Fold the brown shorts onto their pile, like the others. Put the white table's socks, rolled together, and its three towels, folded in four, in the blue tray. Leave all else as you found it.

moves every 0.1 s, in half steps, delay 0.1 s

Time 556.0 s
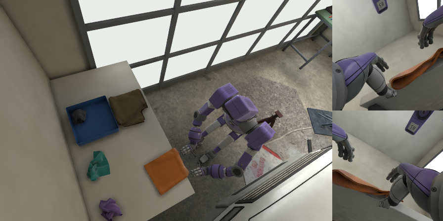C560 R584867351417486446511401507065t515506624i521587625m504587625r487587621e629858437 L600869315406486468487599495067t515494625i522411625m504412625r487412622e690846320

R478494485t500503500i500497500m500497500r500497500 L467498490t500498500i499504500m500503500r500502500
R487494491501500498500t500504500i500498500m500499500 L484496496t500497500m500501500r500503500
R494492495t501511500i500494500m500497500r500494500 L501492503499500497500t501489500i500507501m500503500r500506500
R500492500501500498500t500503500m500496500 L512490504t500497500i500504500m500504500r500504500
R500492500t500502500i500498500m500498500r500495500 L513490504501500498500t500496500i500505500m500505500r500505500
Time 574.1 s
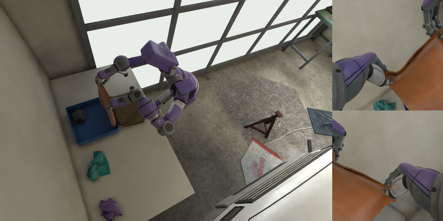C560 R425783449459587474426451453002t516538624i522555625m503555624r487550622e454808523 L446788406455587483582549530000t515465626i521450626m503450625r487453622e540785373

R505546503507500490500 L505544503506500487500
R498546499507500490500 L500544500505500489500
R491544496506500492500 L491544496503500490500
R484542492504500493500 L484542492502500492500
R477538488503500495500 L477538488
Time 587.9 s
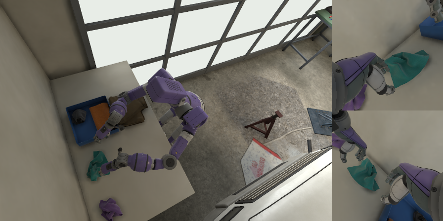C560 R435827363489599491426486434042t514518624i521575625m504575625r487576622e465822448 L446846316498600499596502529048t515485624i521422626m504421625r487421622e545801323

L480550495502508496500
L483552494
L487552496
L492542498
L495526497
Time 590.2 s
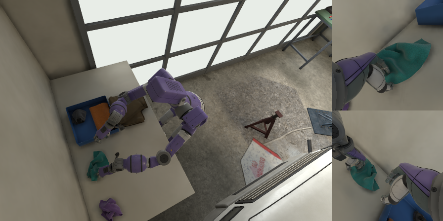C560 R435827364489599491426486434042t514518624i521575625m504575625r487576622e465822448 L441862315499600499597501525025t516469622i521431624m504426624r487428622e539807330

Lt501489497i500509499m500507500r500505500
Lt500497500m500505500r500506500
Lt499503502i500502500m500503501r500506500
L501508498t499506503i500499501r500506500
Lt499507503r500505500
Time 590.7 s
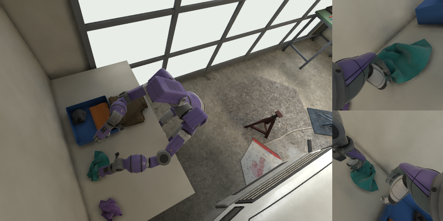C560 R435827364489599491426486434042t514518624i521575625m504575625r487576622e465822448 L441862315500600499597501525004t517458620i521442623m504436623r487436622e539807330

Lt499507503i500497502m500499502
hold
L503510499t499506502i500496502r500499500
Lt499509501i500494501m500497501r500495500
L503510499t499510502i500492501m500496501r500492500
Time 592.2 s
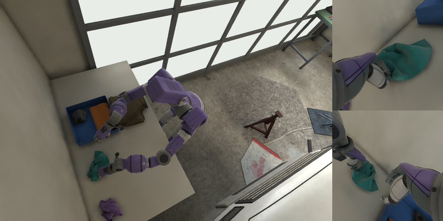C560 R435827364489599491426486434042t514518624i521575625m504575625r487576622e465822448 L441862315500600500597500525000t517455619i521441623m504439623r487438622e539807330

Lt500497500i499504500m500500501
L500508500t500500501i499502500r500502500
L501510498t499502502i500501500
Lt499504502m500499501r500502500
L503510499i500500501m500499501
Lr500501500
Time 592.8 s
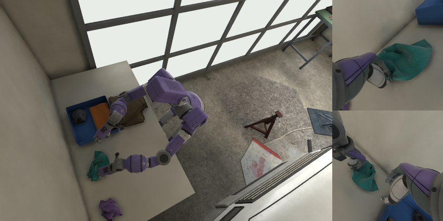C560 R435827364489599491426486434042t514518624i521575625m504575625r487576622e465822448 L441862315499600500597501525002t516458622i521442624m504440624r487442622e539807330

Lt500499500i500501500m500500501r500501500
L503510499t501492497i500505499m500503500r500501500
Lt502484494i500509497m500505499r500501500
L503508499t502483493i500510497r500501500
Lt502483492i499511496m500504498r500502500
Lt502483492m500505498
hold
L503510499
Lt502482492i500512496r500501500
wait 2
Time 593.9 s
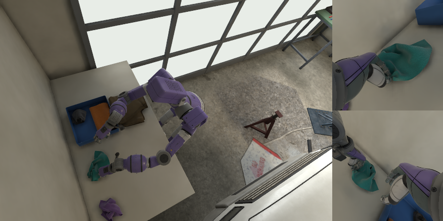C560 R435827364489599491426486434042t514518624i521575625m504575625r487576622e465822448 L441862315499600500597501525000t516456622i521442624m504443624r487445622e539807330

Lm501505498
Li499513495
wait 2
R497496501496500496500 L503494499
R496490504491500491500 L504476500
R496484509487498487500 L505452503
R496480512486498484500 L508438506
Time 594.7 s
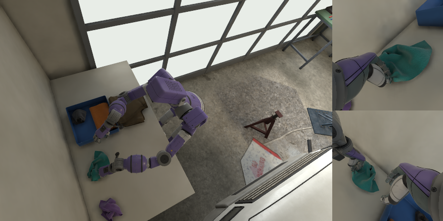C560 R435826364493599487425487435042t514518624i521575625m504575625r487576622e465822449 L442859315500600500597500525000t516455622i521442625m504443624r487446622e539806329

R496480513484500483500 L510434507498498504500
R494484513483500480500 L513434506498496508500
R494486513482500482500 L515438510498494508500
R493486514482500482500 L516436512497494510500
R493486514482500482500 L515436514497496510500e524480478
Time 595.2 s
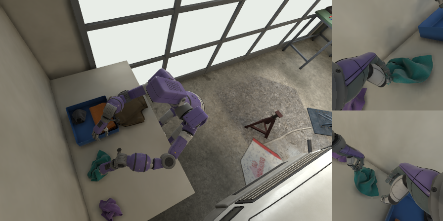C560 R434821367509596472424489436042t514518624i521575625m504575625r487576622e465823452 L445842317495600498596506529000t516455622i521442625m504444624r487446622e545802323

R493488514482500482500i500501500m500501500r500501500 L518436513497496510500e524476478
R494488513482500482500 L518436513497494510500e523474480
R494488513482500482500 L519438516497494510500e521480484
R493488514482500482500 L519438516498496508500
R493490514482500482500 L518438513498496508500r500501500
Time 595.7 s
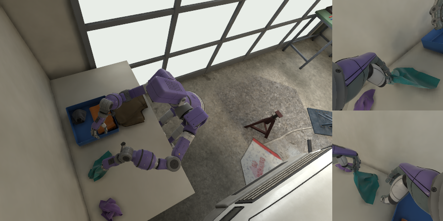C560 R433817370524587457422491438043t514518624i521576625m504576625r487576622e466826456 L449825320485599494593516533000t516455622i521442625m504444624r487446622e551796318

R494492513482500482500 L517436515497494510500
R493492510484500483500 L516438512496494509500
R493494510484500483500 L514436512496494507500
R493492510485500486500t501499500i500501500r500501500 L513434511497496505500
R493494510487500487500 L512436512497496505500
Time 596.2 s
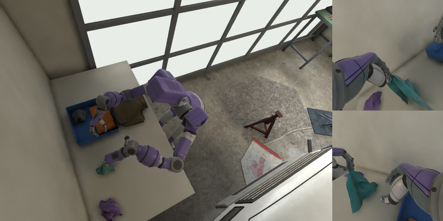C560 R432814372537575445421493439043t514518624i521576625m504576625r487576622e468829459 L453808323478597490590524537000t516455622i521442625m504443624r487447622e554792316

R493494510488500488500 L513436511497494505500
R493494510488500488500 L513436511497494505500e502466496
R493492510487500489500m500501500 L510436512497494505500
R493494510486502488500 L510434512497494505500
R494494508487502487500 L510432512497496505500
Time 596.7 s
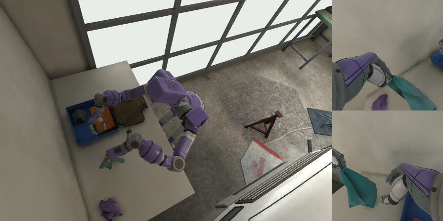C560 R430812375544563436420495440044t515517624i521577625m504577625r487577622e470831460 L456790327473595486586530541000t516455622i521442625m504443624r487447622e554782315

R494496508488500488500 L511436510497496505500
R494494508488500488500t500499500 L511436510497494505500
R494496508487500487500 L510434512497494505500
R496496509487500487500 L508434511497494505500
R496496509488500488500 L509434509497494505500e494460508
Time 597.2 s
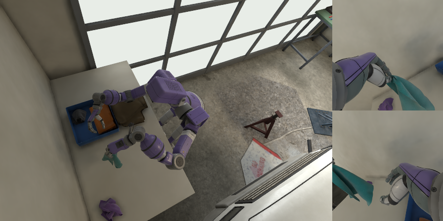C560 R429810376550550430420497440045t515517624i521577625m504577625r487577622e471833460 L458774329469594483583535543000t516455622i521442625m504443624r487447622e552776316

R494496508488502488500i500501500m500501500r500501500 L509434509496494507500e496458509
R492498507486502488500 L508434511496494507500
R494500508487500489500 L506438510497496505500
R496498504491500491500 L505450507496496503500
R496498503495500493500 L504466504
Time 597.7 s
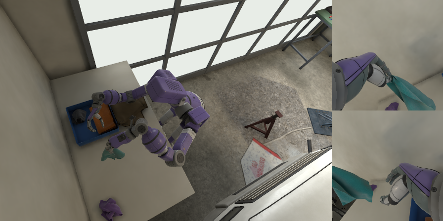C560 R427809378554537425419499441046t515517624i521577625m504578625r487578622e474835460 L460757331465591479579540546000t516455622i521442625m504443624r487447622e550766319

L502484501499498502500
R500500500498500499500 L500494500
hold
hold
hold
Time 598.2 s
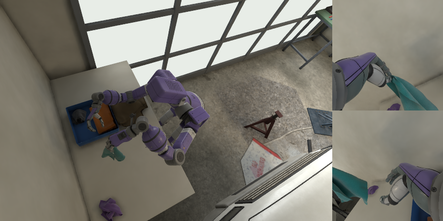C560 R427809378555534424419500441046t515517624i521577625m504578625r487578622e474835460 L461754331465591478578541547000t516455622i521442625m504443624r487447622e549764320

hold
hold
hold
hold
hold
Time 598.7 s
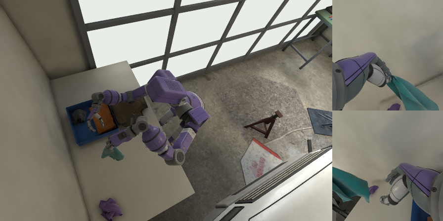C560 R427809378555534424419500441046t515517624i521577625m504578625r487578622e474835460 L461754332465591478578541547000t516455622i521442625m504443624r487447622e549764320

hold
hold
hold
hold
hold
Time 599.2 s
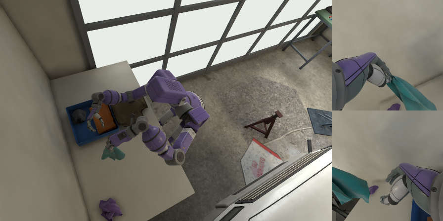C560 R427809378555534424419500441046t515517624i521577625m504578625r487578622e474835460 L461754331465591478578541547000t516455622i521442625m504443624r487447622e549764320

hold
hold
hold
hold
hold
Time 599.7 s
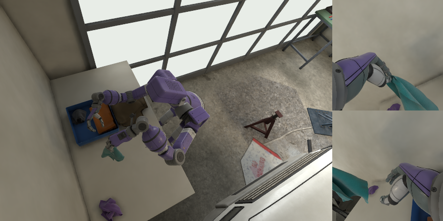C560 R427809378555534424419500441046t515517624i521577625m504578625r487578622e474835460 L461754331465591478578541547000t516455622i521442625m504443624r487447622e549764320

hold
hold
hold
hold
hold
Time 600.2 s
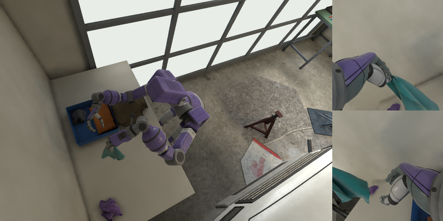C560 R427809378555534424419500441046t515517624i521577625m504578625r487578622e474835460 L461754331465591478578541547000t516455622i521442625m504443624r487447622e549764320

hold
hold
hold
hold
hold
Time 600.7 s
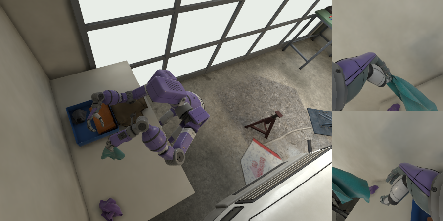C560 R427809378555534424419500441046t515517624i521577625m504578625r487578622e474835460 L461754331465591478578541547000t516455622i521442625m504443624r487447622e549764320

hold
hold
hold
hold
hold
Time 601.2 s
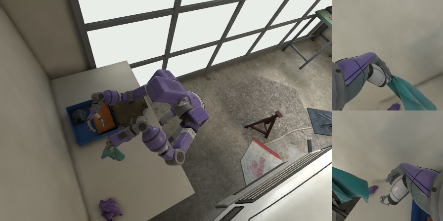C560 R427809378555534424419500441046t515517624i521577625m504578625r487578622e474835460 L461754331465591478578541547000t516455622i521442625m504443624r487447622e549764320

hold
hold
hold
hold
hold
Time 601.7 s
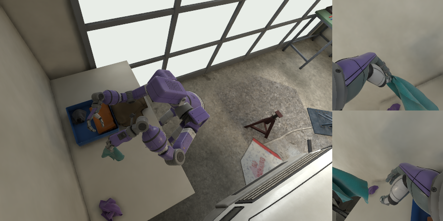C560 R427809378555534424419500441046t515517624i521577625m504578625r487578622e474835460 L461754331465591478578541547000t516455622i521442625m504443624r487447622e549764320

hold
hold
hold
hold
hold
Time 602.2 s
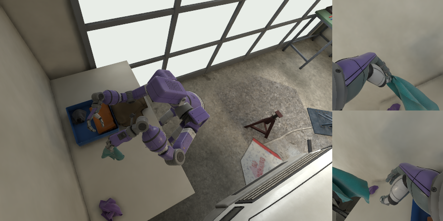C560 R427809378555534424419500441046t515517624i521577625m504578625r487578622e474835460 L461754331465591478578541547000t516455622i521442625m504443624r487447622e549764320

hold
hold
hold
hold
hold
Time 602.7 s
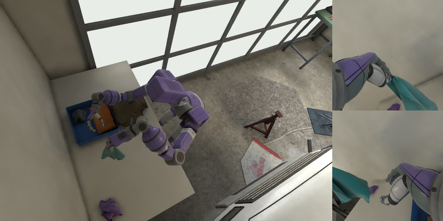C560 R427809378555534424419500441046t515517624i521577625m504578625r487578622e474835460 L461754331465591478578541547000t516455622i521442625m504443624r487447622e549764320

hold
hold
hold
hold
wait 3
Re493496514
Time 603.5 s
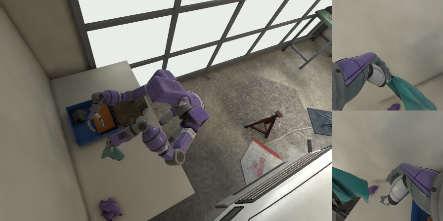C560 R427809378555534424419500441046t515517624i521577625m504578625r487578622e474835460 L461754331465591478578541547000t516455622i521442625m504443624r487447622e549764320

Re483486543
Re476474566
Re475464573
Re476458566
Re477452560
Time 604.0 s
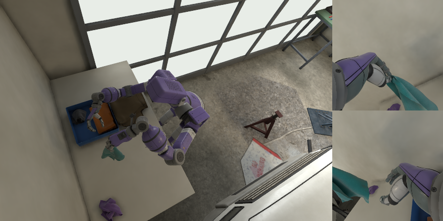C560 R427809378555534424419500441046t515516624i521577625m504578625r487578622e469828475 L461754332465591478578541547000t516455622i521442625m504443624r487447622e549764320

Re479448556
Re480446550
Re481446542
Re484446537
Re486448529
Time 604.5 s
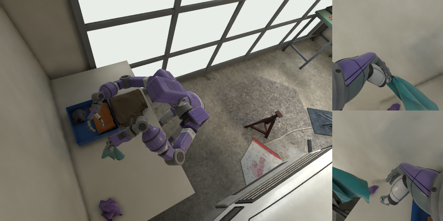C560 R427809378555534424419500441046t515516624i521577625m504578625r487578622e464817485 L461754331465591478578541547000t516455622i521442625m504443624r487447622e549764320

Re488454521
hold
hold
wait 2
R511494492498498499500m500499500
R521486479t500501500i500498500m500498500r500498500
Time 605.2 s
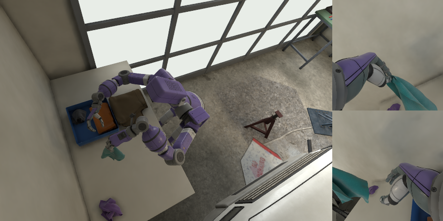C560 R427809378555534424419500441046t515516624i521577625m504578625r487578622e462809490 L461754331465591478578541547000t516455622i521442625m504443624r487447622e549764320

R531478469497496496500t500505500
R539476461496494496500t500502500m500498500r500498500
R543478459496494496500t500504500i500498500
R544480457496494496500t500510498i500494499m500496499r500498500
R543482459496494496500t500501500i500499500m500499500e493496479
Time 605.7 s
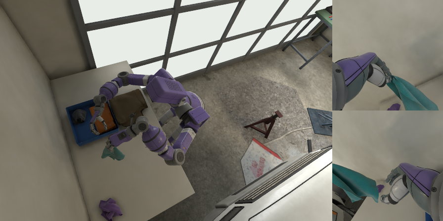C560 R436804370559530425422500438040t515520624i521575625m504575625r487576622e461809485 L461754331465591478578541547000t516455622i521442625m504443624r487447622e549764320

R546488456496494496500t500506499i500497500m500497500e492496476
R545490455495494497500t500495501i500501501m500500501
R545496455496492496500
R545496455496492496500m500501500
R545498453496492496500
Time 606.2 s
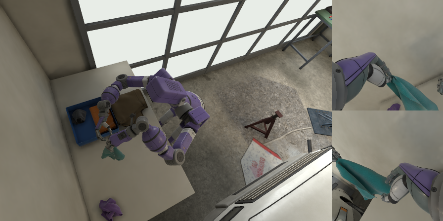C560 R449800358565524428426501433037t515521624i521573626m504573626r487574622e459810476 L461754331465591478578541547000t516455622i521442625m504443624r487447622e549764320

R545500453495494497500
R545502453496496498500
R545506455
R543512459e496496471
R535512466e498496477
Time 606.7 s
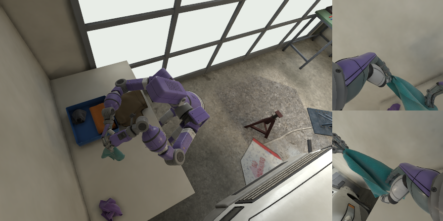C560 R461801346569521430429500430038t515520624i521573626m504573625r487574622e458811467 L461754332465591478578541547000t516455622i521442625m504443624r487447622e549764320

R521508479e499498484
R512504490
hold
hold
hold
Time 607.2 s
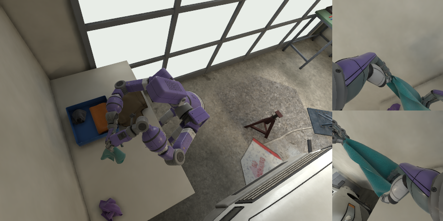C560 R465802342569521430429500430038t515520624i521573626m504573625r487574622e458811465 L461754331465591478578541547000t516455622i521442625m504443624r487447622e549764320

hold
hold
R497500501
hold
hold
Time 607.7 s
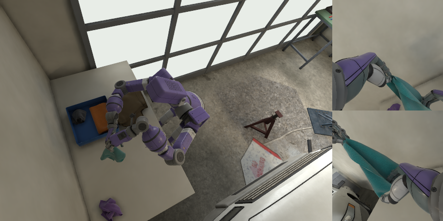C560 R465802342569521430429500430038t515520624i521573626m504573625r487574622e458811465 L461754331465591478578541547000t516455622i521442625m504443624r487447622e549764320

hold
hold
hold
hold
hold
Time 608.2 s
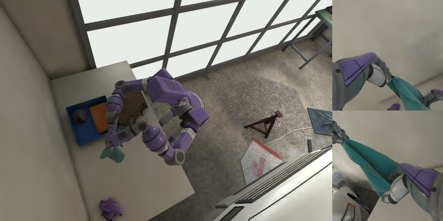C560 R464802342568521430429500430038t515520624i521573626m504573625r487574622e458811465 L461754331465591478578541547000t516455622i521442625m504443624r487447622e549764320

hold
hold
hold
hold
hold
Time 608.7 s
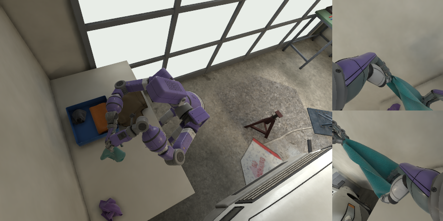C560 R464802342568521430429500430038t515520624i521573626m504573625r487574622e458811465 L461754331465591478578541547000t516455622i521442625m504443624r487447622e549764320

hold
hold
hold
hold
hold
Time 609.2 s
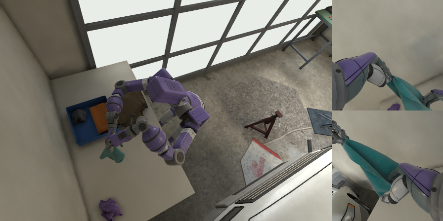C560 R464802342568521430429500430038t515520624i521573626m504573625r487574622e458811465 L461754331465591478578541547000t516455622i521442625m504443624r487447622e549764320

hold
hold
hold
hold
Rt500501500i500499500r500497500
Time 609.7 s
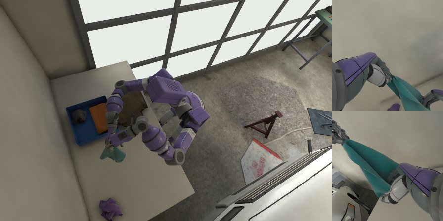C560 R464802342568521430429500430038t515520624i521573626m504573625r487574622e458811465 L461754331465591478578541547000t516455622i521442625m504443624r487447622e549764320

Rt500506499i500496499m500498499r500493500
Rt500502500i500497500m500498500r500498500
R499500497t500502500m500499500r500496500
Rt501510498i500494499m500497500r500497500
Rt500502500i500498500m500497500r500499500
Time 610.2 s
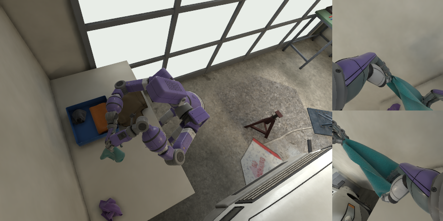C560 R464802342568521430429500430032t515524624i521570625m504572625r487569622e458811465 L461754332465591478578541547000t516455622i521442625m504443624r487447622e549764320

Rt500507499i500495499r500497500
Rt499496501i500502500r500501500
Rt500503500i500498500m500499500r500496500
Rt500498501i500500501m500498500r500499500
R498502499t500502500i500499500m500499500r500497500
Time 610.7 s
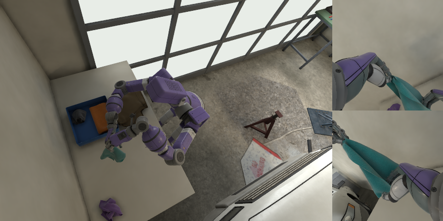C560 R464802342569521430429500430023t515529624i521566625m504568625r487565622e458811465 L461754331465591478578541547000t516455622i521442625m504443624r487447622e549764320

Rt501512497i500494498m500496499r500497500
Rt500501500i500499500m500500501r500499500
Rt500506499i500496500m500498500r500498500
Rt499496501i500502501r500499500
Rt500499500i500501500r500497500
Rt501507498i500496499m500496499r500497500
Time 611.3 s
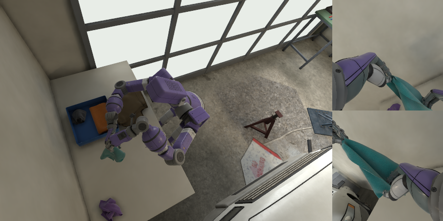C560 R464803342568521430429500430013t516535623i521562625m504565625r487562622e458811464 L461754331465591478578541547000t516455622i521442625m504443624r487447622e549764320

Rt500497501i500501500m500499500r500501500
Rt500505499i500496499m500499500r500499500
Rt499495502i500501501m500499501r500502500
R498498499t499500501i500498501m500496501r500498500
Rt500497501i500500501m500498500
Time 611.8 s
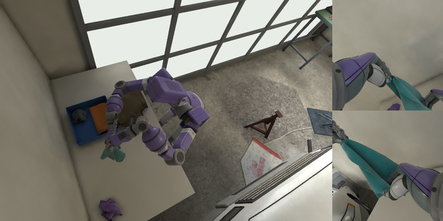C560 R464803342569521430429500430012t515535624i521561625m504562625r487561622e458811464 L461754331465591478578541547000t516455622i521442625m504443624r487447622e549764320

Rt501507498i500496499m500498499r500495500
Rt500501500i500498500m500498500r500499500
Rt500504499i500497499m500498500r500496500
Rt499498501i500499500r500499500
R499502497t500501500i500499500r500497500
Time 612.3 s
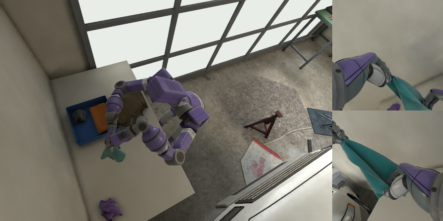C560 R464802341568521430429500430005t515538623i521557625m504559625r487556622e458811464 L461754331465591478578541547000t516455622i521442625m504443624r487447622e549764320

Rt501509497i500494498m500497499r500497500
R500500500t500500501i500500501m500499500r500500499
Rt500506498i500497499m500498499r500499500
Rt501515494i499492497m500496498r500498500
Rt502520491i499488495m500493498
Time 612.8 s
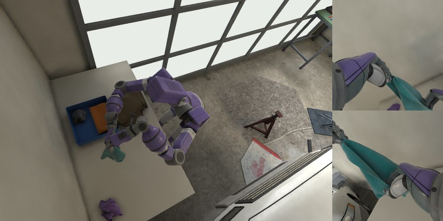C560 R464803341569521430429500430000t516542623i521555625m504556624r487554622e458811464 L461754332465591478578541547000t516455622i521442625m504443624r487447622e549764320

Rt502520491
hold
Ri499487495m501495498r500499500
hold
Rt503519491r500499500
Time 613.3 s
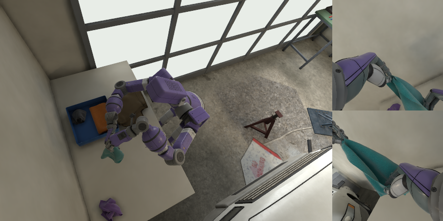C560 R464803341568521430429500430000t515543622i520555625m504554624r487552622e458811464 L461754331465591478578541547000t516455622i521442625m504443624r487447622e549764320

Ri500486494
hold
hold
hold
hold
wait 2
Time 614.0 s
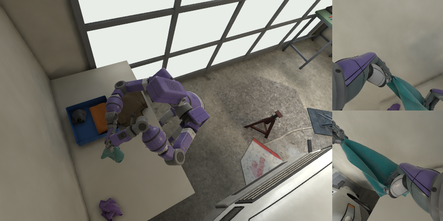C560 R464803341569521430429500430000t516543622i522555625m504554625r487551622e458811464 L461754331465591478578541547000t516455622i521442625m504443624r487447622e549764320

R496490504504500506500 L504500491504502500500
R490476511507502512500 L512500481508502502500
R485464517513504520500 L519500471511504501500
R483458521514504525500 L520502468513504502500
R483454521515504528500 L520502468514504503500
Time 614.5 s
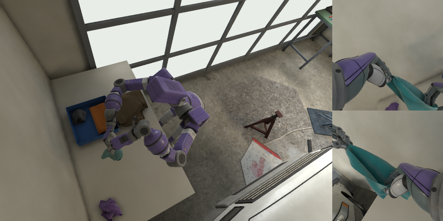C560 R461797344563535431427496431000t516543622i522555625m504554625r487551622e456804466 L464755327464592485579539548000t516455622i521442625m504443624r487447622e553766317

R483454521515504528500 L520502468514506503500
R484454519516504526500 L520502469513506500500e529508486
R485456517516504526500 L517502475513504500500
R486456515515504528500 L512504479514504503500
R487456513515504528500 L511506483514504503500
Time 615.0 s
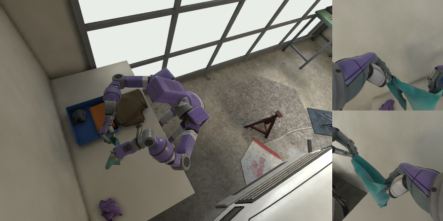C560 R457787349551556435427489433000t516543622i522555625m504554625r487551622e454793467 L468755321462593497580534549000t516455622i521442625m504443624r487447622e559769314

R488456510516506526500e496446489 L506504487515506501500
R490458506516506526500e498446490 L504504491517506502500
R492458507516508526500 L504508496518504504500
R492460507517512524500 L504512497520504505500
R493460505515512523500 L504512500522504504500
